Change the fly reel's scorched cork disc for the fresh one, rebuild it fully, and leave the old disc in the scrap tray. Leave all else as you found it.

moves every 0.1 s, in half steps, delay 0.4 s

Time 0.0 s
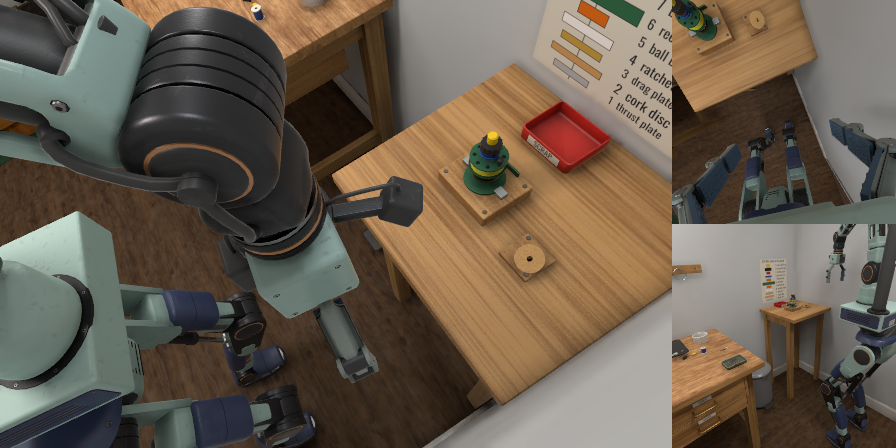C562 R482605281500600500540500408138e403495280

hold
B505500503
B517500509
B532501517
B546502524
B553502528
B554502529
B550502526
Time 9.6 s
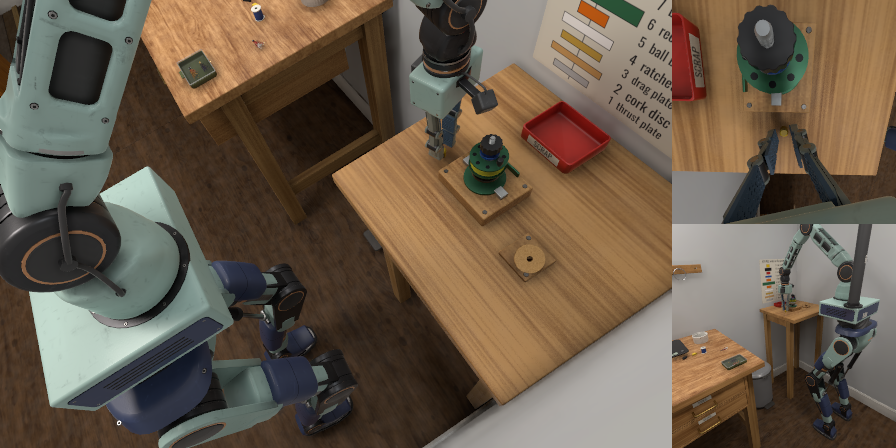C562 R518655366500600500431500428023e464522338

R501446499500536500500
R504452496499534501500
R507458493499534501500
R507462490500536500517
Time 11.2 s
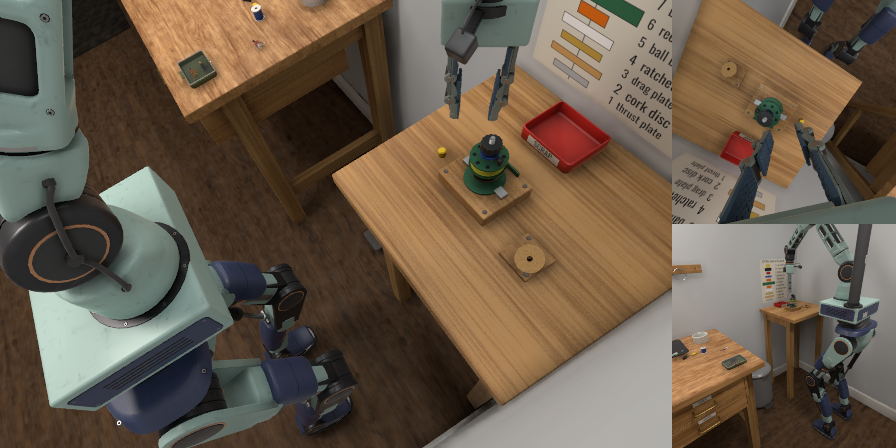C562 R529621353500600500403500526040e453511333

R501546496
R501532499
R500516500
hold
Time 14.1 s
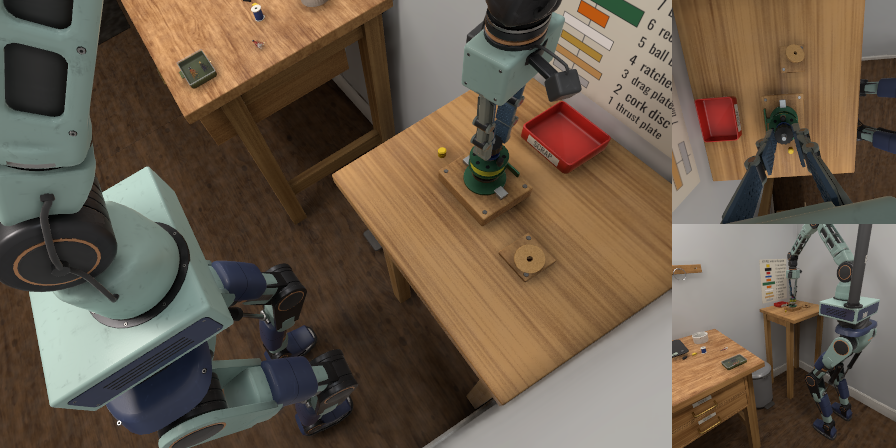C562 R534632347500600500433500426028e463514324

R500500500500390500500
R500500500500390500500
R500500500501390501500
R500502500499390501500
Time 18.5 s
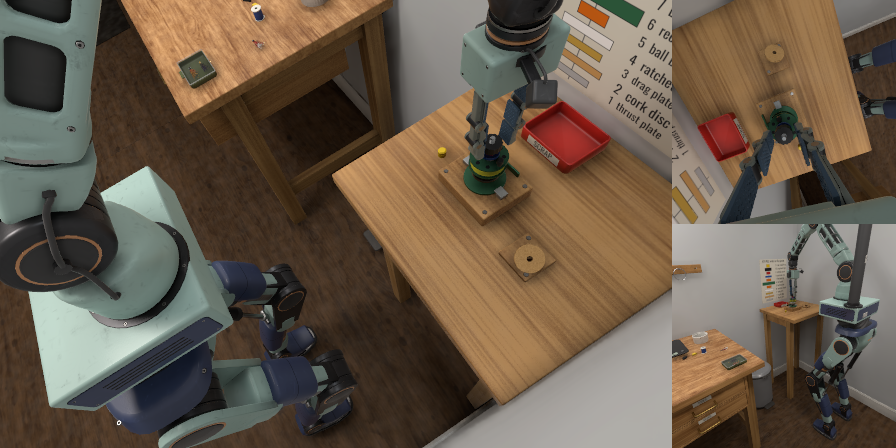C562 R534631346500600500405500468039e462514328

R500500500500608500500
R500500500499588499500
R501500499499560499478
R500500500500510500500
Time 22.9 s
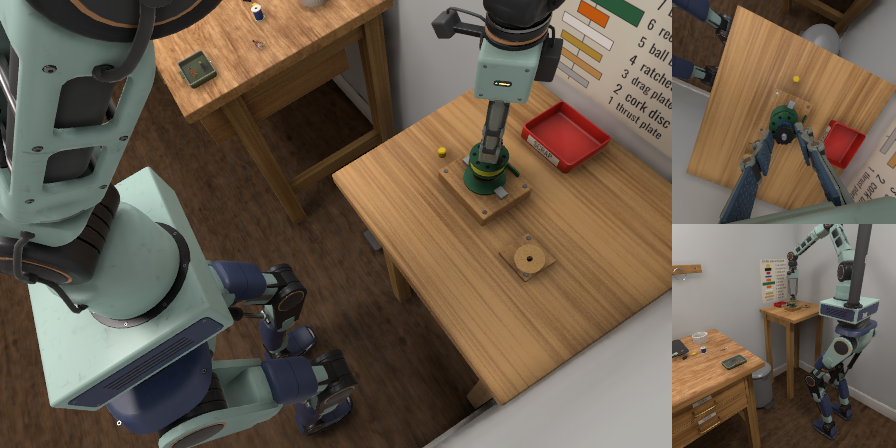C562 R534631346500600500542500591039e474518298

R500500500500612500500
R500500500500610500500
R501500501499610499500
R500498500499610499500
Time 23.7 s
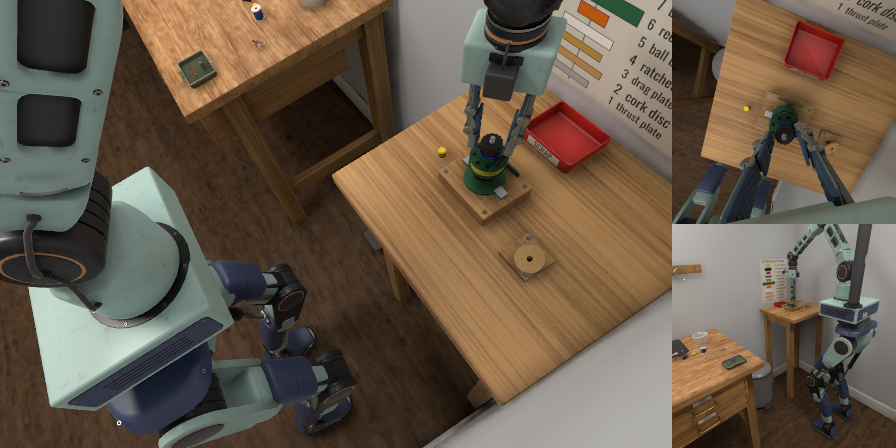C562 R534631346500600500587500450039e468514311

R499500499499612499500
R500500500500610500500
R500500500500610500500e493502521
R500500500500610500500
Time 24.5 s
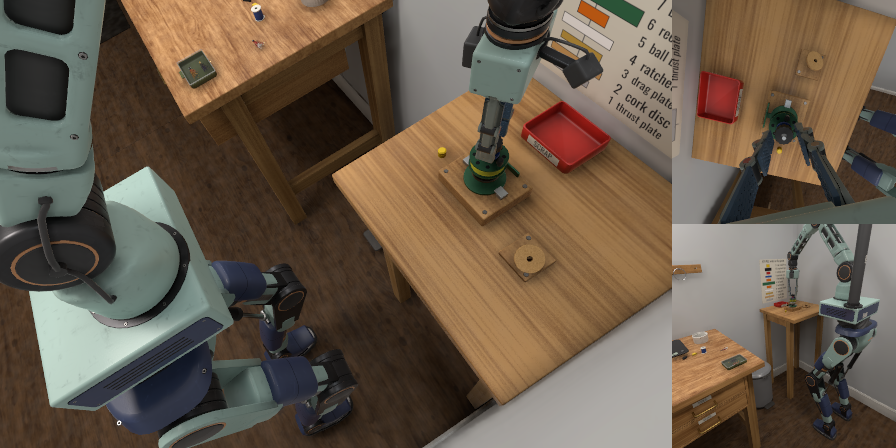C562 R534631347500600500442500418039e464514323

R501500501499610499500
R499500501499612499500
R500500500500610500500
R500500500500606500500
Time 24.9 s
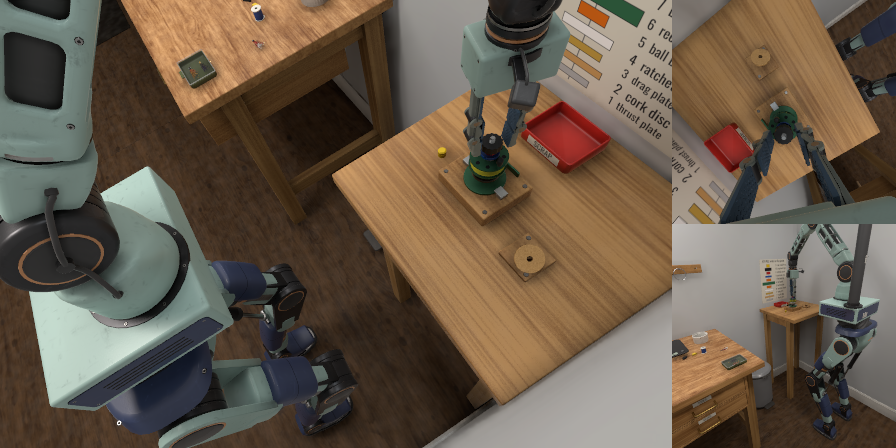C562 R534631346500600500401500489039e461514329

R500500500499586499500
R500500500499558499478
R500500500500512500500
R500500500500464500500
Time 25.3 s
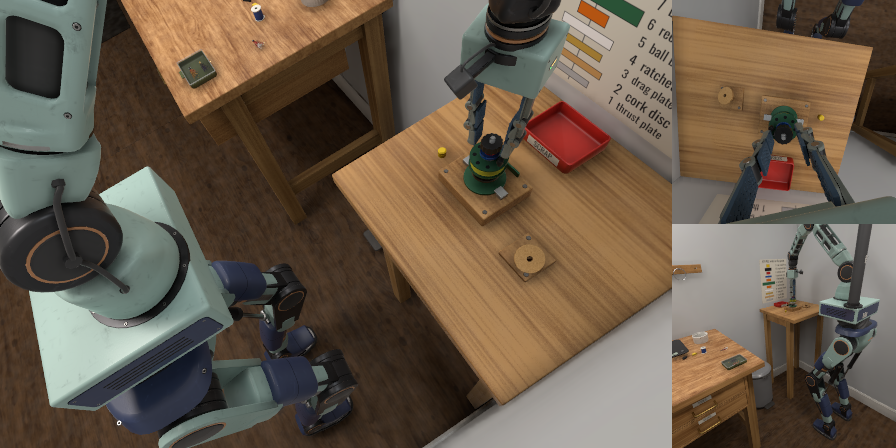C562 R534631347500600500425500566039e459516336

R500500500500424500500
R500500500500398500500
R500500500501390501500
R500500500501390501500
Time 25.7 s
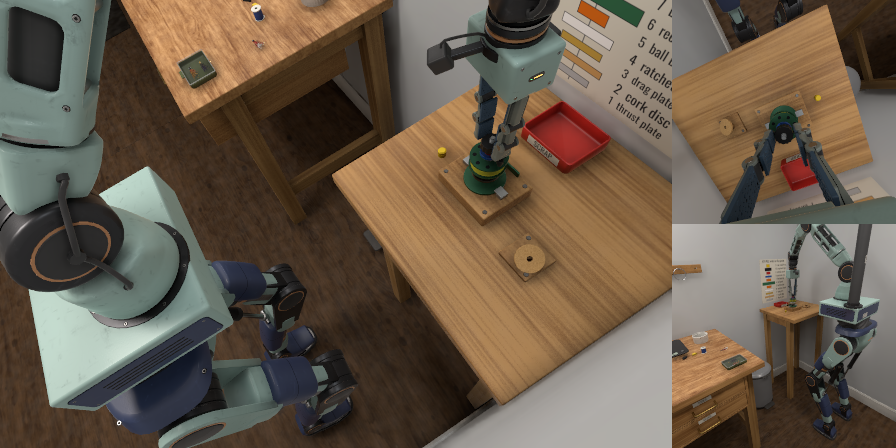C562 R534631347500600500458500591029e457518340

R500500500500388500500
R500500500501388501500
R500500500501388501500
R500500500500388500500
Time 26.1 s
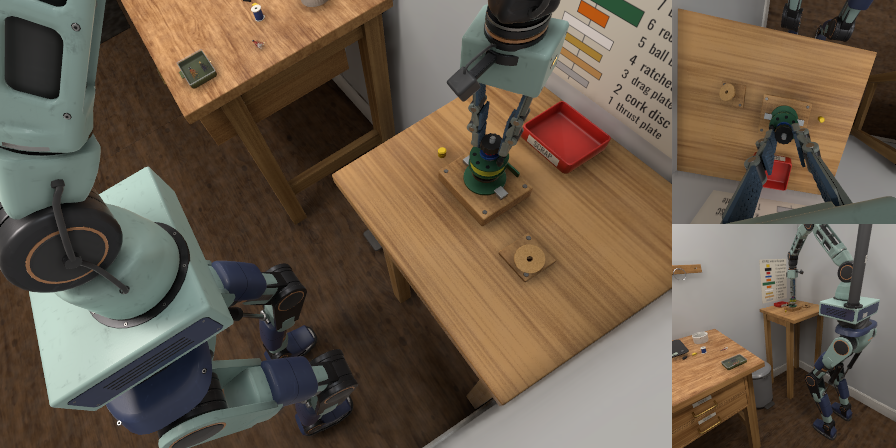C562 R534631347500600500411500545029e459516334

R500500500499388501500
R500500500500388503500
R500500500500390503500
R500500500500390503500
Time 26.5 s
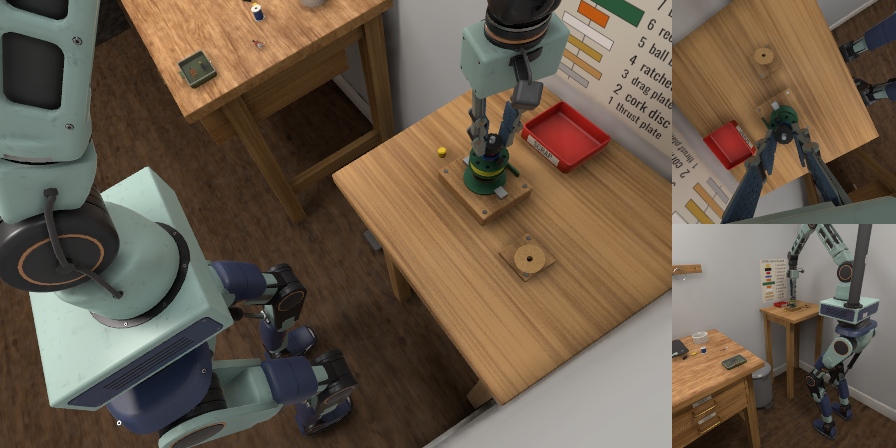C562 R534631347500600500407500464029e461514328

R500500500500388500500e516500465
R500500500500388500500
R500500500499388501500
R500500500499390501500
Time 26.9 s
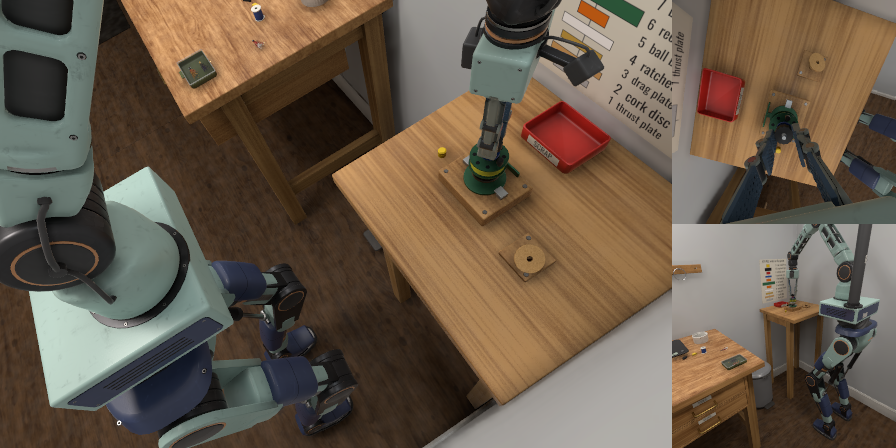C562 R534631347500600500464500407029e464513322

R500500500501390501500
R500500500501388501500
R500502500500388500500
R500502500500390500500
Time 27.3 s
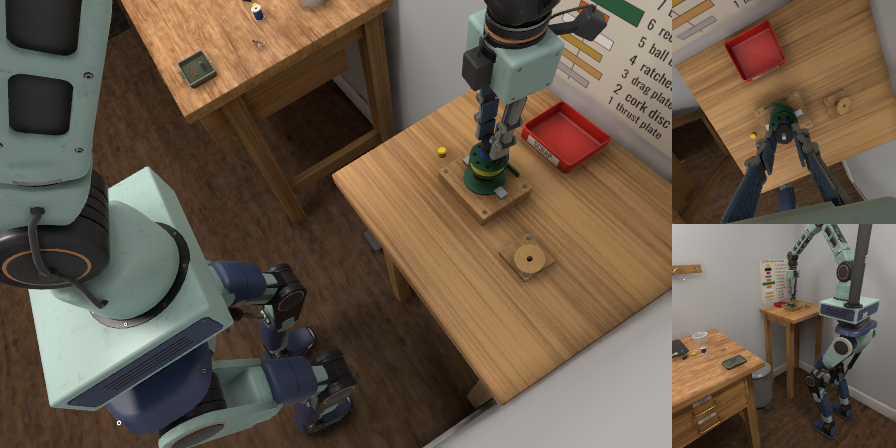C562 R534631347500600500545500411029e467513315

R500502500500388503500
R500502500499390501500
R500502500500388500500
R500502500501388501500
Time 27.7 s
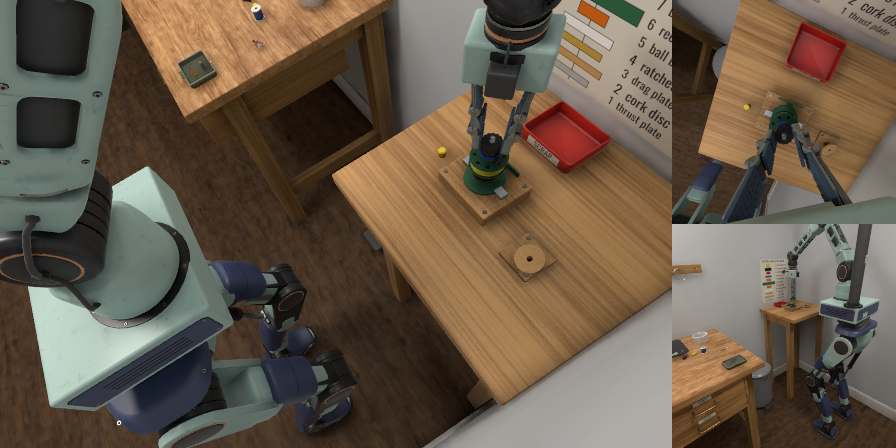C562 R534631347500600500596500473029e469514309

R500502500500388503500
R500502500500392503500
R500502500500412503500
R500502500500436500500
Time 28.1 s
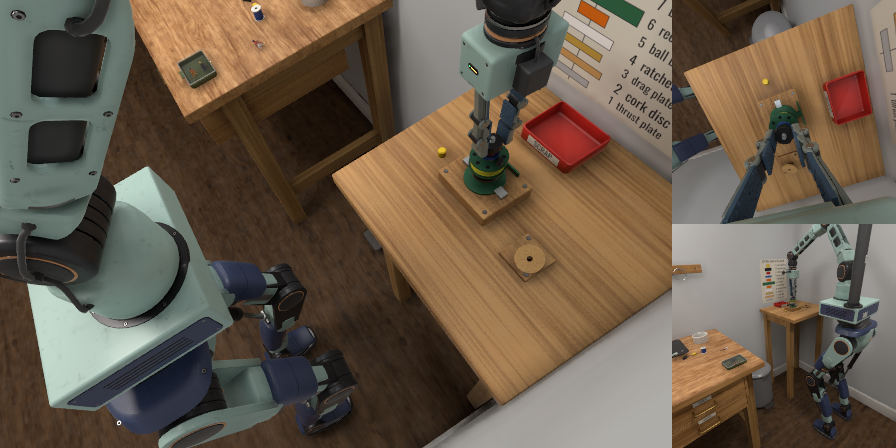C562 R534631347501600500585500553029e472516303

R499502501500466500500
hold
hold
R500502500500522500510
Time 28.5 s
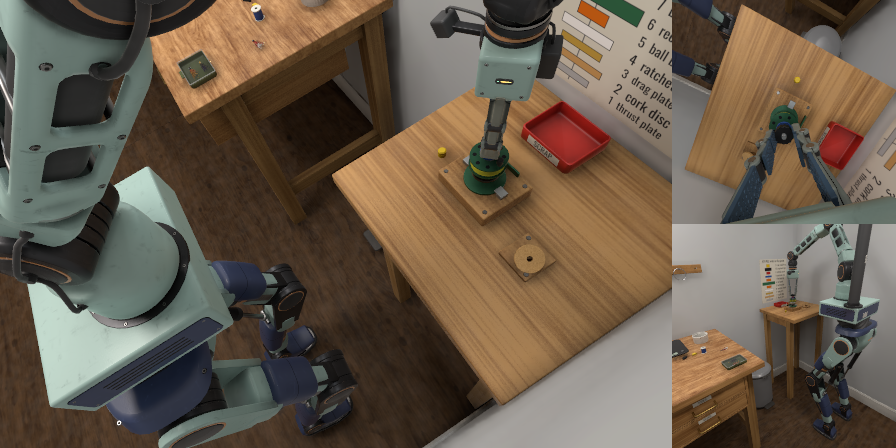C562 R534631346500600500524500597029e475518297

R500502500500550500500
R500500500500580500500
R499498501500600500500
R500498500500610500500
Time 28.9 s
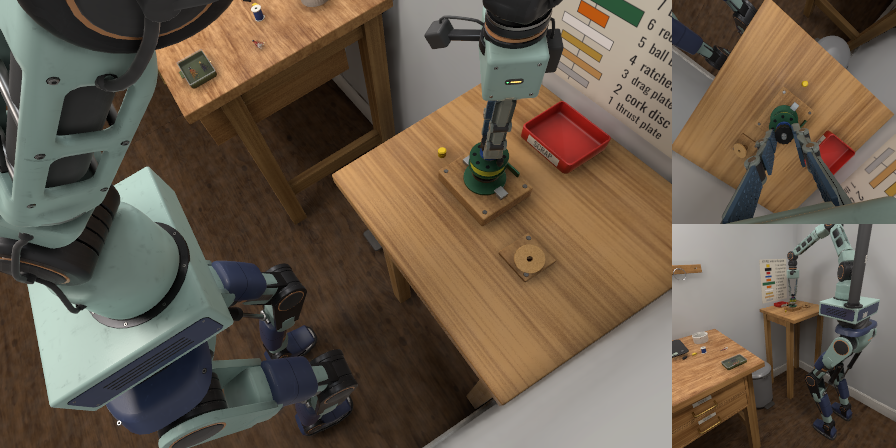C562 R534631346500600500509500600029e475519296

R500500500500610500500
R500500500500610500500
R500500500499610499500e490494524
R500500500499610499500
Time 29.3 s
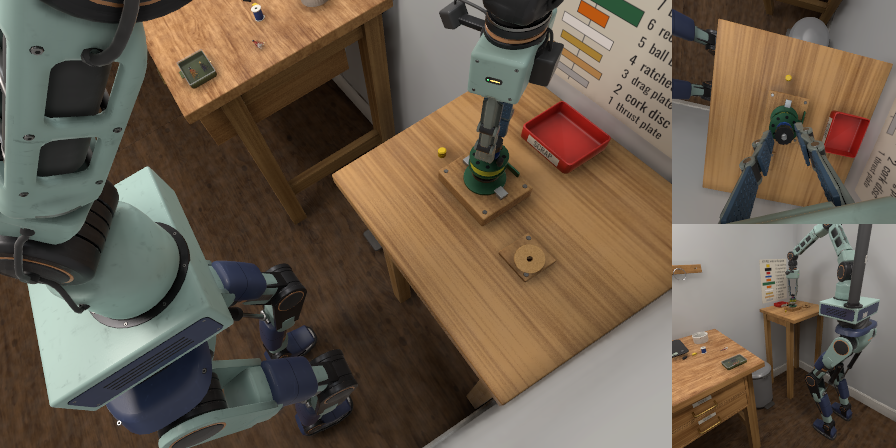C562 R534631347500600500560500580039e473517300

R500500500500612500500
R500500500500612500500
R500500500500610500500
R500500500500610500500
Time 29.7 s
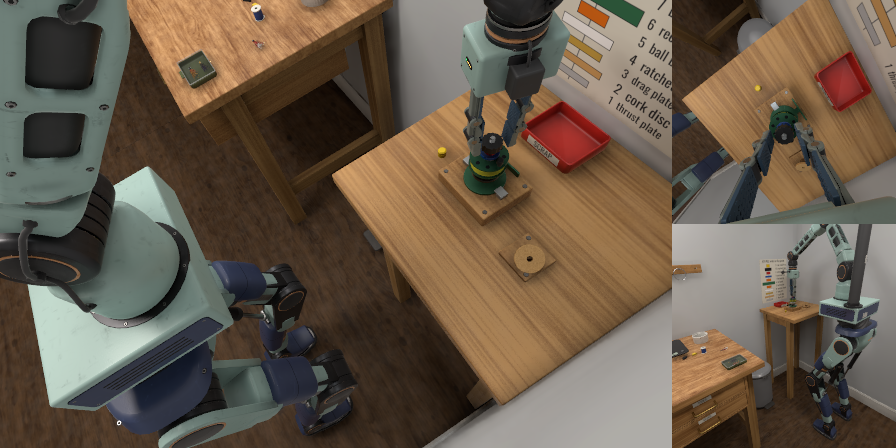C562 R534631347500600500599500510039e470515306

R500498500499610499500
R500500500499612499500
R500500500500612500500
R500500500500612500500
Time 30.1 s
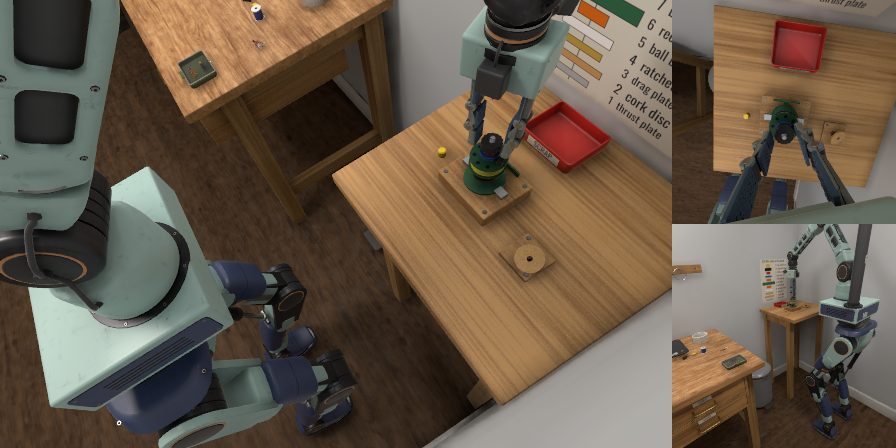C562 R534631347500600500574500433039e468514312

R500500500500610500500
R500500500500610500500
R500500500500610500500
R500500500499612499500
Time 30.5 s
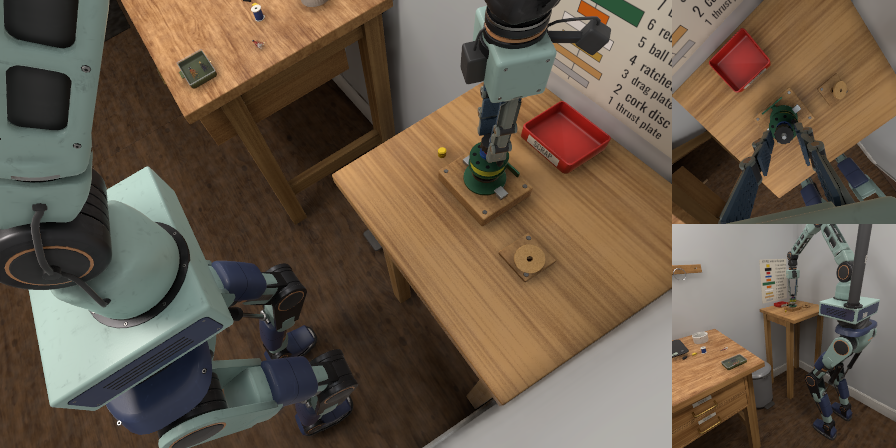C562 R534631347500600500500500400039e465513318

R500500500499612499500
R500500500500610500500
R500500500500610500500
R500500500499610499500
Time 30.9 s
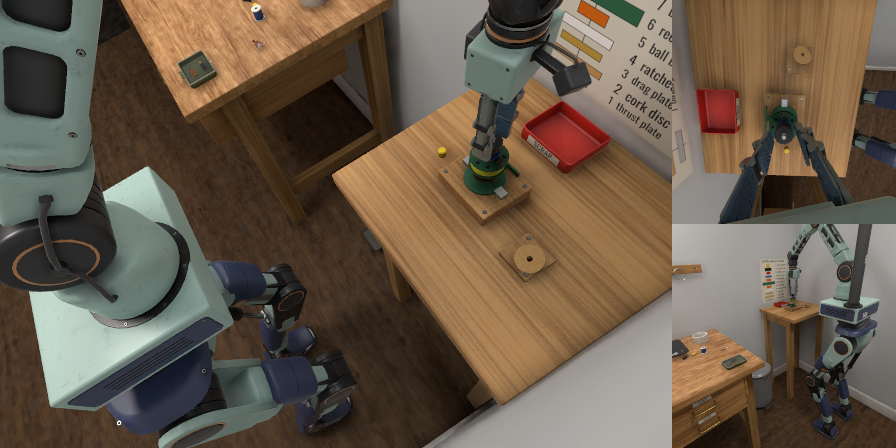C562 R534631347500600500426500432039e463513325

R500500500499612499500
R500500500500612500500
R500500500500608500500
R500500500500586500500
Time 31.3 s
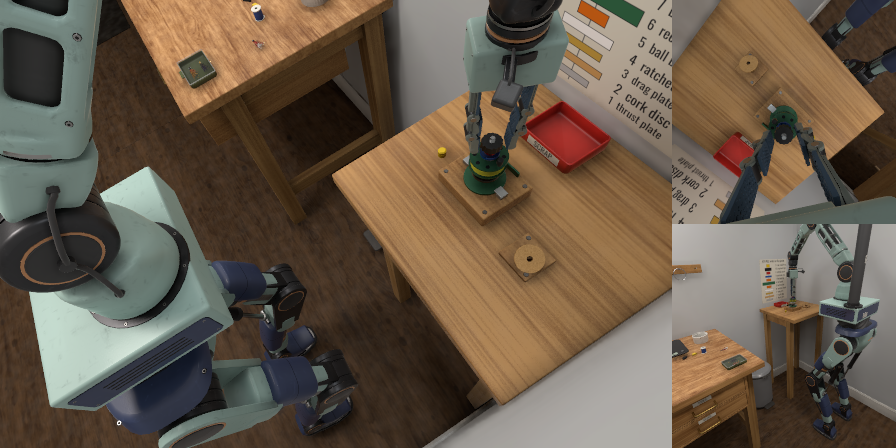C562 R534631347500600500400500509039e460515331

R500500500500558500478
R501500499500510500500
R500500500500464500500
R500500500500424500500
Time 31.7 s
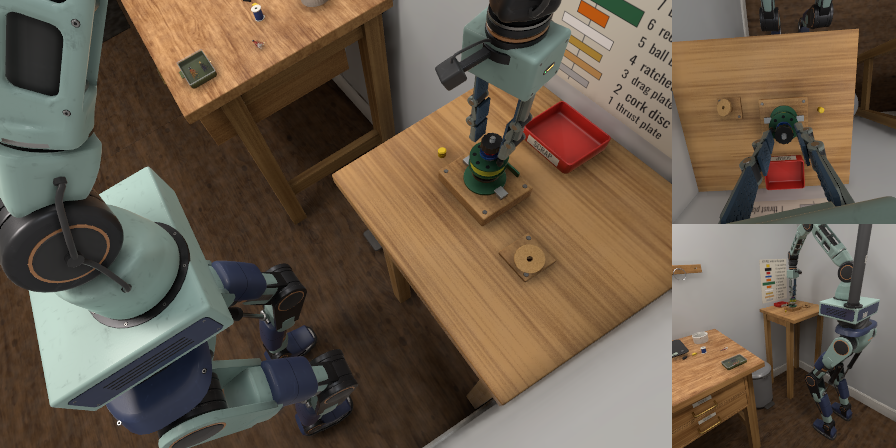C562 R534631347500600500439500580039e458517338

R500500500500400500500
R500500500500392500500
R500500500500388500500
R500500500500388500500e513490462
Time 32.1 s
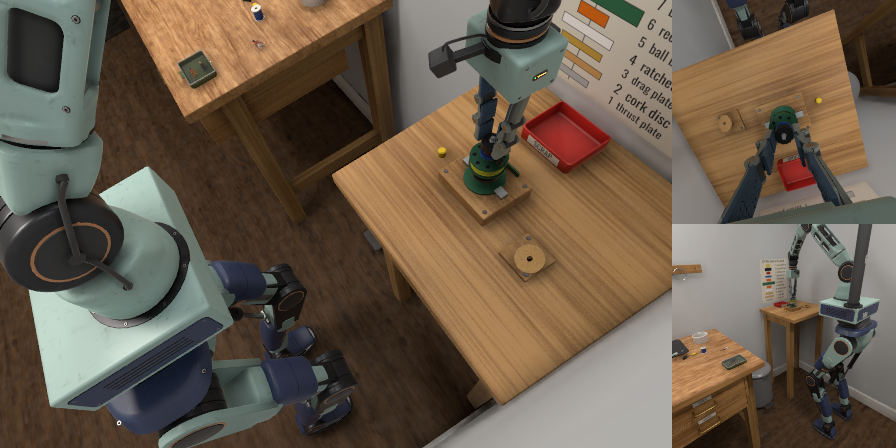C562 R534631346500600500449500586029e458517339

R500500500500390500500
R500500500501390501500
R500500500501388501500
R500500500501390501500
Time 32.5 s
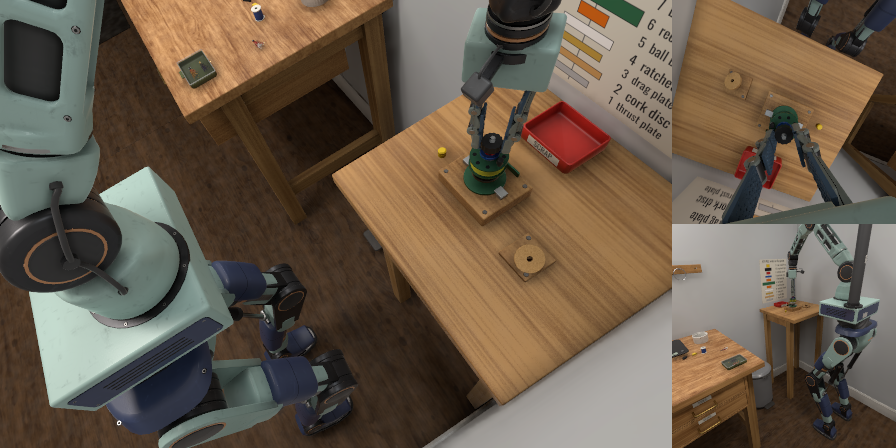C562 R534631346500600500403500525029e460515333

R500500500501390501500
R500500500501388501500
R500500500499388501500
R500500500499388501500
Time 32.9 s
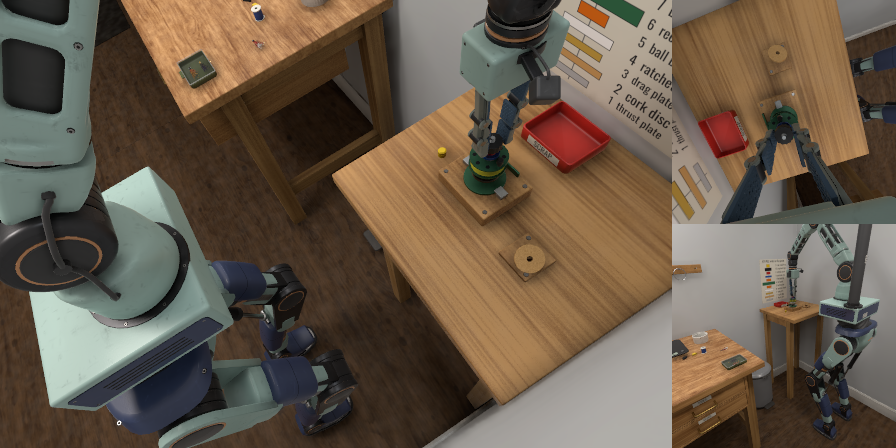C562 R534631347500600500416500445029e462513325

R500500500500388500500
R500500500500390500500
R500500500499390501500
R500502500499390501500
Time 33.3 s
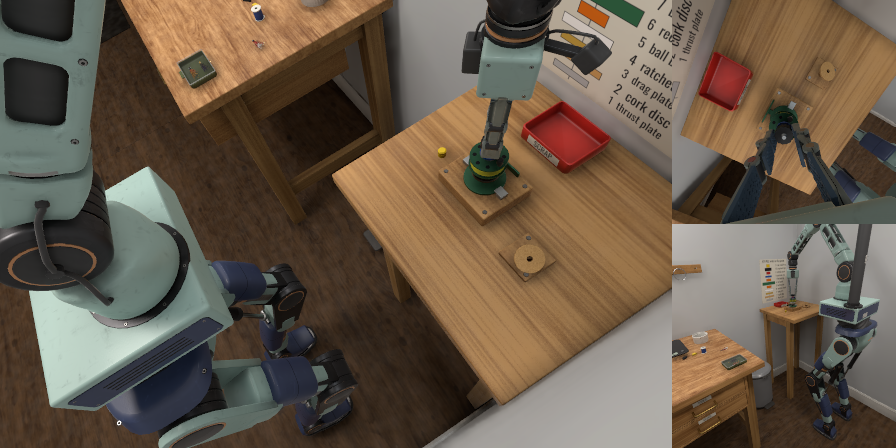C562 R534630347500600500484500401029e464513319

R500502500500388503500
R500502500501388501500
R500502500501388501500
R500502500501390501500
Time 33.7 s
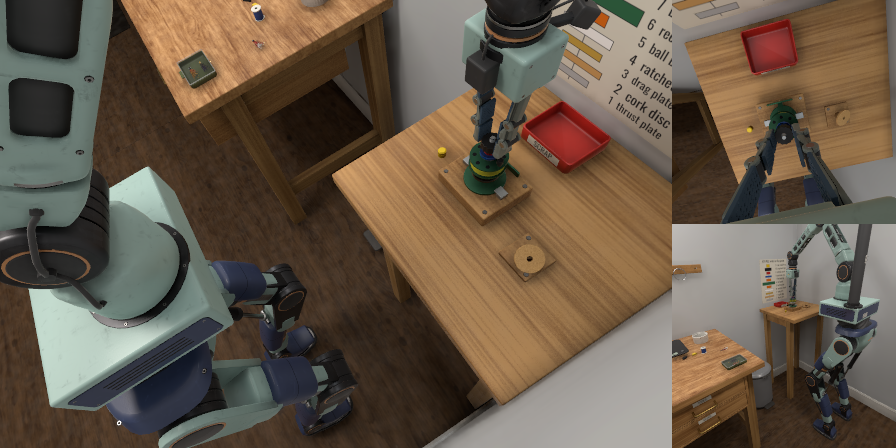C562 R534630347500600500562500422029e467513314

R500502500501390501500
R500502500500388503500
R500502500499390501500
R500502500499390501500e519514465
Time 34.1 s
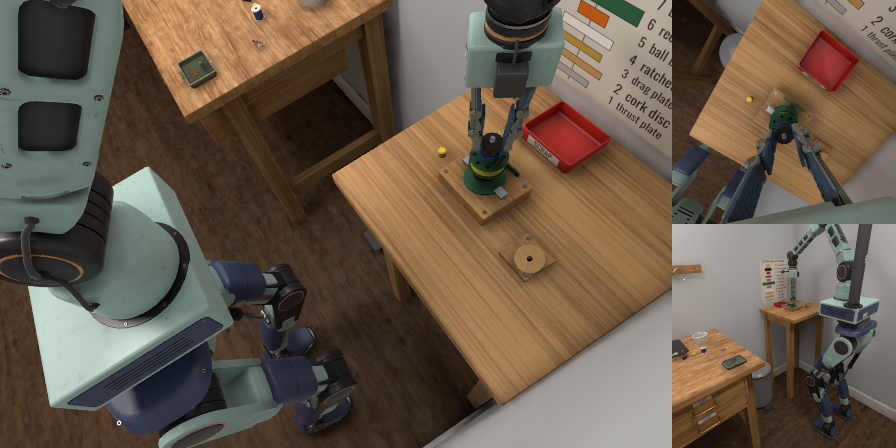C562 R534630347500600500600500495029e470514308

R500502500500394503500
R500502500500412503500
R500502500500436500500
R500502500500464500500
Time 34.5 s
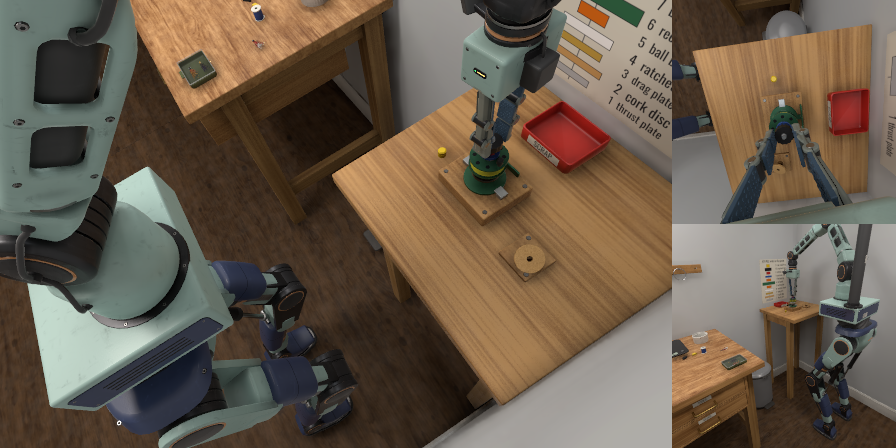C562 R534630347500600500571500570029e472516302

hold
hold
R500502500500524500510
R500502500500552500509
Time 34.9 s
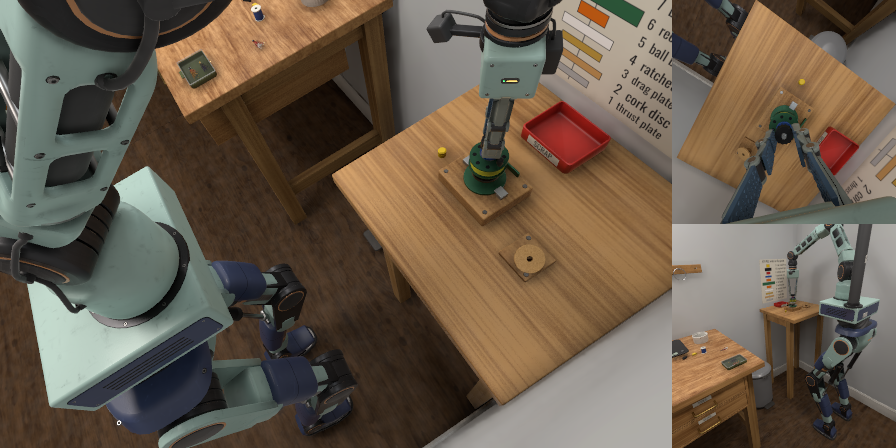C562 R534630346500600500514500599029e475519295

R499500501500580500500
R500498500500600500500
R500500500499610499500
R501500501499612499500
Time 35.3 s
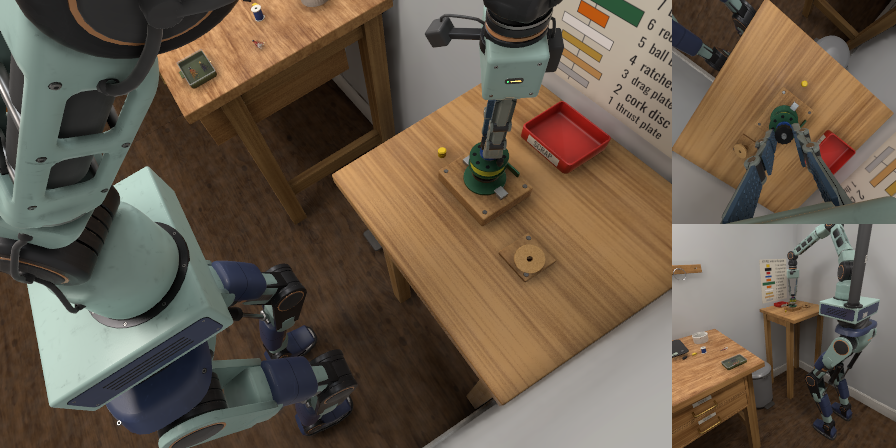C562 R534630346500600500515500599031e475519295

R500500500500610500500
R500498500500610500500
R500498500500610500500
R500500500499610499500
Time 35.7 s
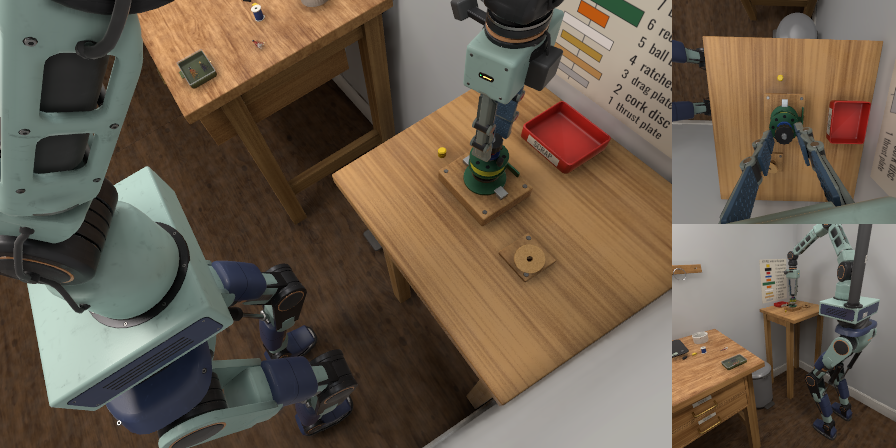C562 R534630346500600500575500566038e472516301

R501500499499612499500
R500500500500610500500
R500500500500610500500
R500500500500610500500
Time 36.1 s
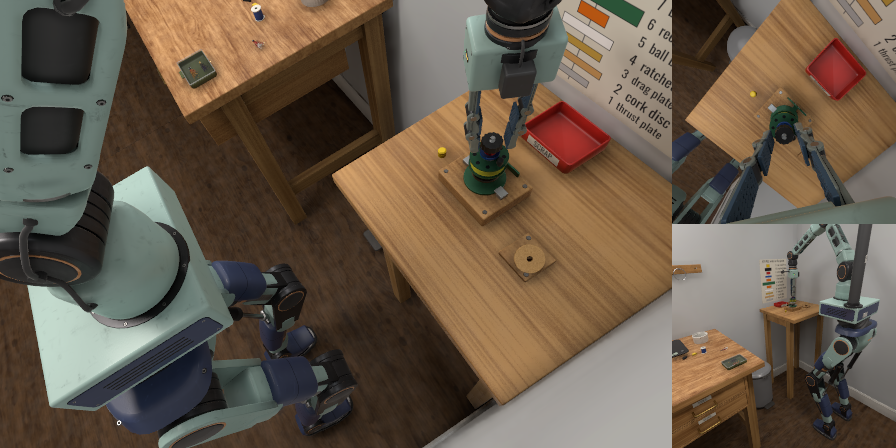C562 R534630347500600500599500489038e470514308

R500500500500612500500
R500500500499612499500
R500500500499612499500
R499500501500612500500
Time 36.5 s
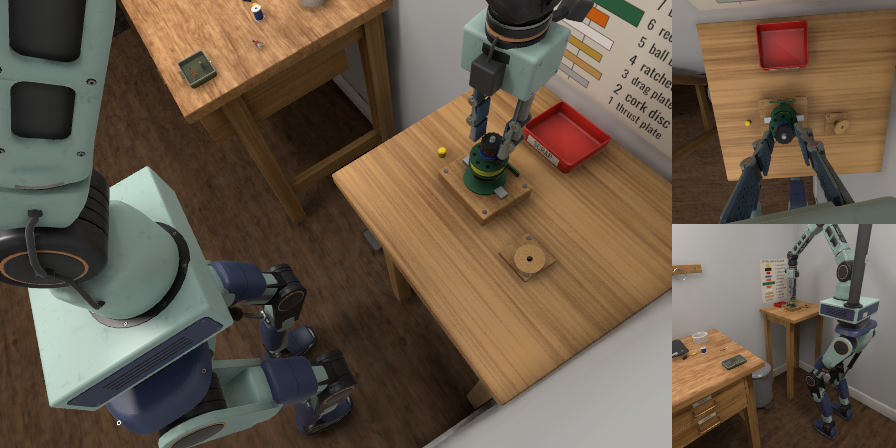C562 R534630346500600500560500420038e467513314

R500500500500610500500
R500500500500610500500
R500500500499610499500
R500500500499610499500
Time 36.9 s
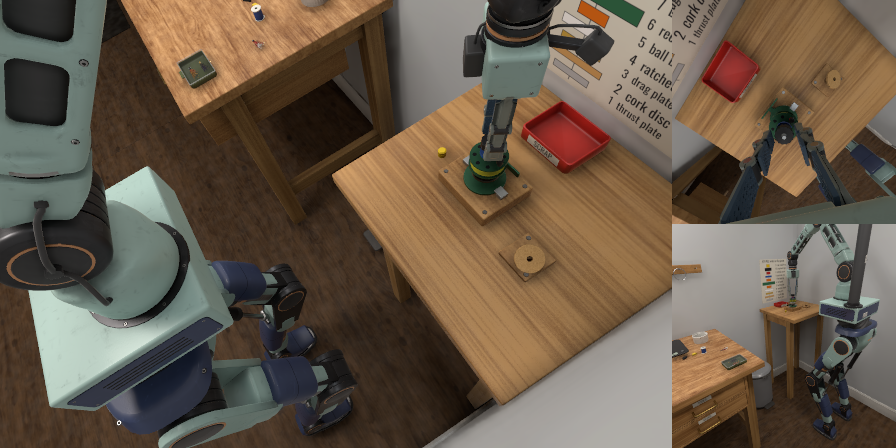C562 R534630347500600500479500402038e464513320

R500500500500610500500e491504523
R500500500500612500500
R501500499499612499500
R499500501499610499500
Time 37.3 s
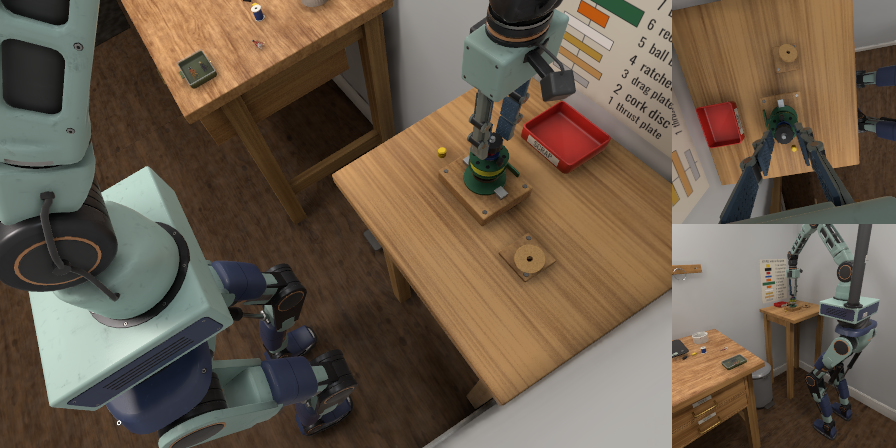C562 R534630347500600500414500449038e462514327

R500500500500612500500
R500500500500608500500
R500500500500588500500
R500500500500560500479
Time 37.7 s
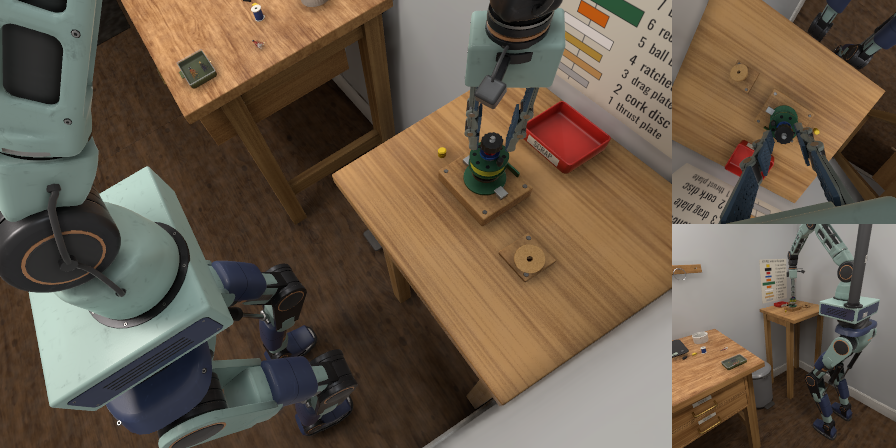C562 R534630347500600500404500529038e460515332

R500500500500512500500
R500500500500464500500
R500500500500428500500
R500500500500408500500
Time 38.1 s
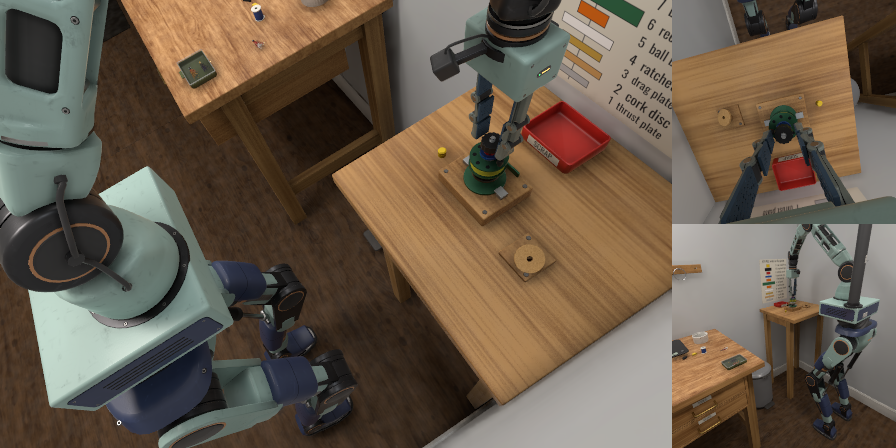C562 R534630347500600500451500587038e458517339

R500500500500402500500
R500500500500400500500
R500498500500400500500
R500498500500400500500
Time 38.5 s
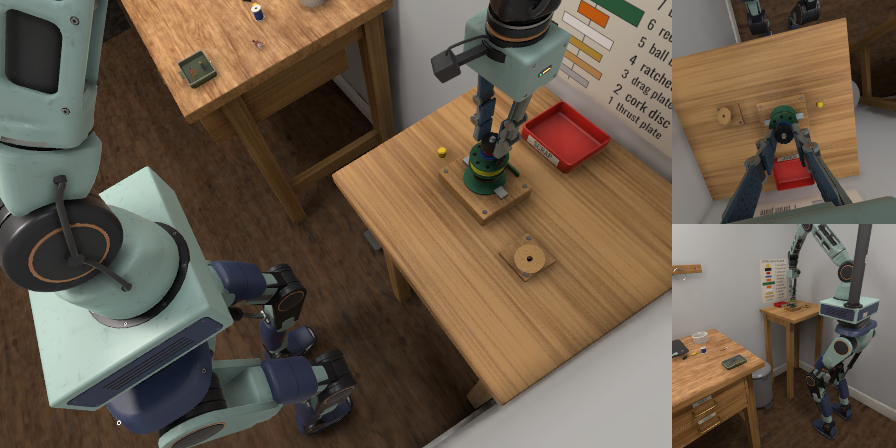C562 R534630347500600500437500578029e458516337

R500498500500400500500
R500498500501400501500
R500498500501400501500
R500498500500400500500
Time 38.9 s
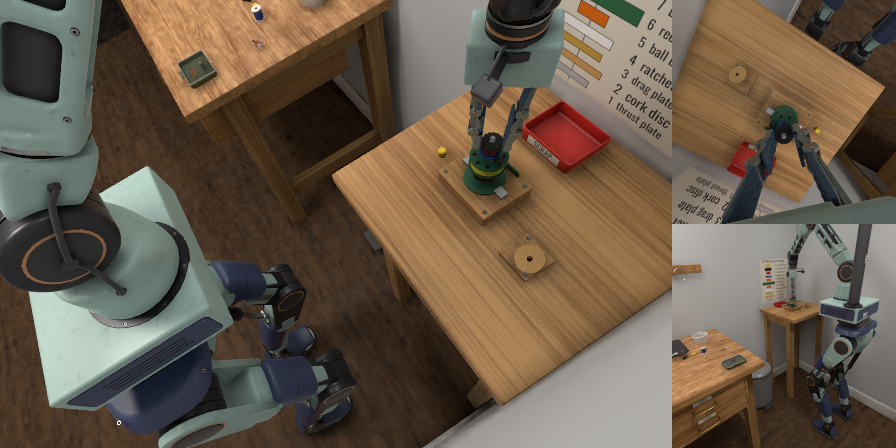C562 R534630347500600500401500514029e460514332

R500498500500398500500
R500498500500400503500
R500496500500400503500
R500496500500400500500
